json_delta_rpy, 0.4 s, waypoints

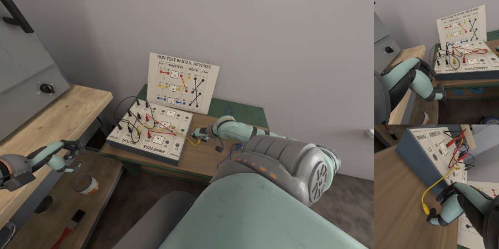R 269 -386 60, 1 -20 -98, 92 38 -7, 12, tips 14 22 91, 14 57 92, 6 37 62. L 416 19 225, -25 -40 -88, -85 53 0, 11, tips 14 -22 90, 14 -57 92, 6 -36 62. Base. Head -46 46. Camera 127 -59 607, 36 -50 -79, -71 -69 11

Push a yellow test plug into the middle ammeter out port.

{"right": {"position": {"x": 1.5, "y": -7.6, "z": -40.0}, "rotation": {"roll": 1.7, "pitch": 0.6, "yaw": -1.3}, "index": {"index_x": -0.4, "index_y": 0.5, "index_z": -0.2}, "middle": {"middle_x": 0.0, "middle_y": 0.3, "middle_z": 0.1}}, "left": {"position": {"x": 0.0, "y": -0.2, "z": 0.0}, "thumb": {"thumb_x": 0.4, "thumb_y": 0.4, "thumb_z": -0.3}, "index": {"index_x": -0.4, "index_y": 0.1, "index_z": 0.0}, "middle": {"middle_x": 0.0, "middle_y": 0.0, "middle_z": 0.1}}, "head": {"pan": 0.1, "tilt": 0.0}}
